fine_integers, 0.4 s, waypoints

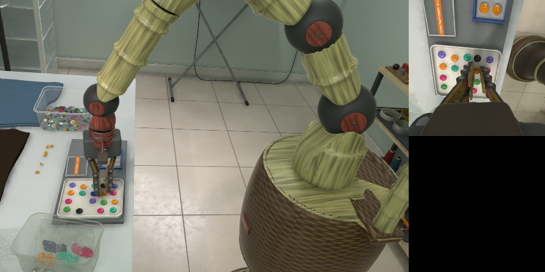R 586 -139 782, 0 0 -100, -100 -8 0, 13. Base. Camera 559 649 1527, -24 -79 -57, -97 19 14
58605,-13858,78250,23050,-21305,52,1300,0,0,0

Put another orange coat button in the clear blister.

58605,-13858,77850,22888,-21439,22,0,53,-34,0
